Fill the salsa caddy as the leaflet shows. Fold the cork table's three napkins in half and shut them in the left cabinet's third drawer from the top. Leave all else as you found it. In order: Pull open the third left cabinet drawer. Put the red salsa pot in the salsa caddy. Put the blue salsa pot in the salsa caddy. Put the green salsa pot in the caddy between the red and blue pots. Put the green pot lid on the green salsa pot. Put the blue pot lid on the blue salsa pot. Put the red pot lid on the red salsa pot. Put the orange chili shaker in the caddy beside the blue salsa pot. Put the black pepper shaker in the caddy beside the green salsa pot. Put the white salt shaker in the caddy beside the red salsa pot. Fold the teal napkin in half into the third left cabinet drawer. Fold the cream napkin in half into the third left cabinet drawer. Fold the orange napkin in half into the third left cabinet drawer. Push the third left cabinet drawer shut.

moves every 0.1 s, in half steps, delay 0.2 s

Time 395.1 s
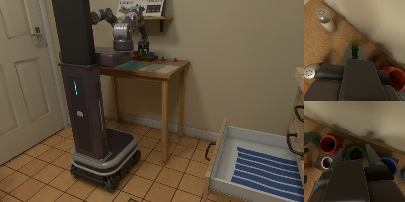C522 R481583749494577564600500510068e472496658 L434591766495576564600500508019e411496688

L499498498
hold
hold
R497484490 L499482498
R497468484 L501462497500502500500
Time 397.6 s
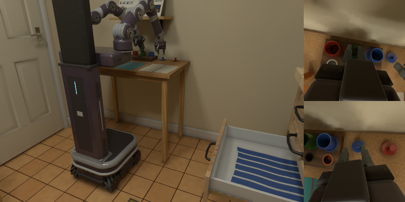C522 R524580719511577563598501481040e492484643 L479573746527576558590501457019e423486674

hold
hold
L497500499
hold
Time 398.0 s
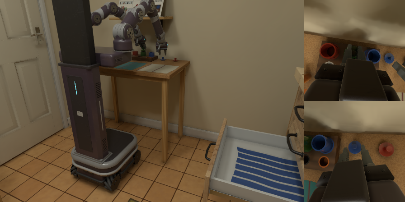C522 R526580719513576563598500479040e493485643 L482573746528577558590500456019e424487674

L497500499
L496502497
L496504497
L497504499
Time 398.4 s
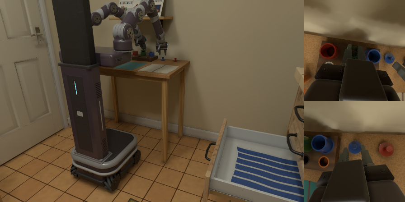C522 R526581719513576563598500479040e493485643 L482573746528577558590500456019e424487674

L497504499
L497504499
L496504497
L496506497
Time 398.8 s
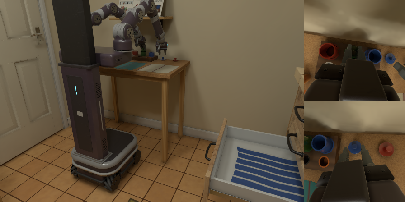C522 R526580719513576563598500479040e493485643 L482574746528577558590500456019e424488674

L496506497
L497504499
L497504499
L497504499
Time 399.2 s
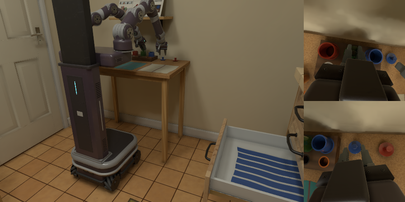C522 R526580719513576563598500479040e493485643 L482576746528577558590500456019e425489675

L498504496
hold
L497498499
L497498499
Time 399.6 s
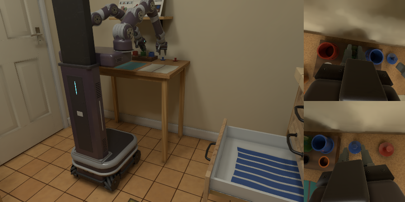C522 R526580719513576563598500479040e493485643 L482577746528576558590500456019e425490675

hold
hold
hold
hold
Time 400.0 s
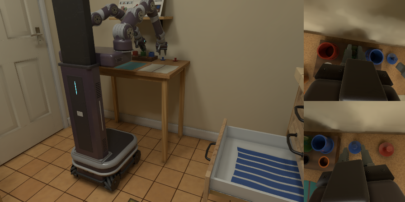C522 R526580719513576563598500479040e493485643 L482577746528577558590500456019e425490675

R499502503 L496498497500500500519
R499508507
R500516513
R502518517
R502520517
R502518519500500500500
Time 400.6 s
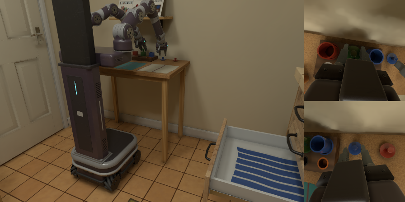C522 R526582721513576563598500479040e494487644 L482577746528577558590500456038e425489675

R502518517
R503518516
R502514513
R502510508
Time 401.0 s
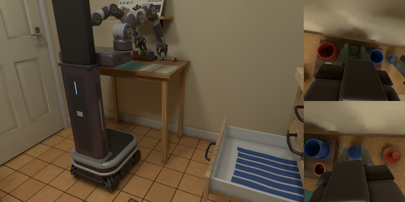C522 R527587725513577563598500480040e494493647 L482577746528577558590500456038e425489675

R500504504
hold
hold
hold
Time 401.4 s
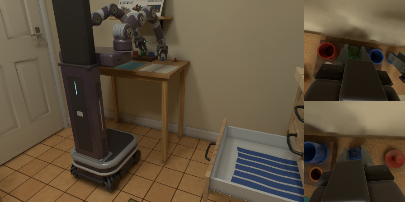C522 R528590728513576563598500480040e495496649 L482577746528577558590500456038e425489675

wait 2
R496496497 L496500497
hold
L496498497
hold
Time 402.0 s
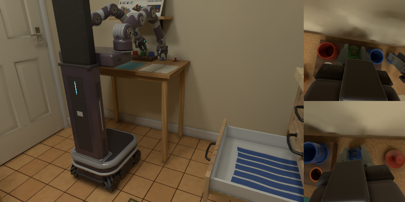C522 R528590728513576563598500479040e495496649 L482577746528577558590500456038e425489675

hold
R496498497500500500496
hold
R496498497500500500496
hold
